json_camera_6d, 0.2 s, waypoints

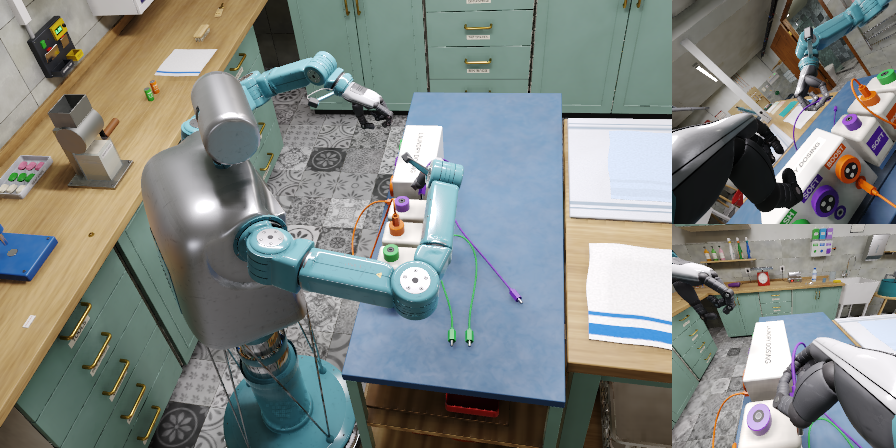R 200 -102 1605, -45 35 82, 62 -54 57, 0, tips 17 43 107, 19 51 108, 7 44 63. L 117 -252 1708, 43 75 50, -77 1 64, 14, tips 17 -26 106, 17 -68 107, 6 -44 74. Base. Camera 2158, -15 -70 -69
{"right": {"position": [0.200, -0.102, 1.605], "rotation": [-0.644, -0.764, -0.034, 0.616, -0.544, 0.569], "gripper": 0.000, "thumb": [0.017, 0.043, 0.107], "index": [0.019, 0.051, 0.108], "middle": [0.007, 0.044, 0.063]}, "left": {"position": [0.117, -0.252, 1.708], "rotation": [-0.473, 0.665, -0.578, -0.766, 0.013, 0.642], "gripper": 0.014, "thumb": [0.017, -0.026, 0.106], "index": [0.017, -0.068, 0.107], "middle": [0.006, -0.044, 0.074]}, "base": [0.000, 0.000, 0.000]}

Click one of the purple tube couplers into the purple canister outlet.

{"right": {"position": [0.200, -0.102, 1.604], "rotation": [-0.644, -0.764, -0.034, 0.616, -0.544, 0.569], "gripper": 0.000, "thumb": [0.022, 0.066, 0.088], "index": [0.024, 0.030, 0.089], "middle": [0.007, 0.045, 0.063]}, "left": {"position": [0.117, -0.252, 1.708], "rotation": [-0.473, 0.665, -0.578, -0.766, 0.013, 0.642], "gripper": 0.015, "thumb": [0.017, -0.026, 0.106], "index": [0.017, -0.068, 0.107], "middle": [0.006, -0.044, 0.074]}, "base": [0.000, 0.000, 0.000]}
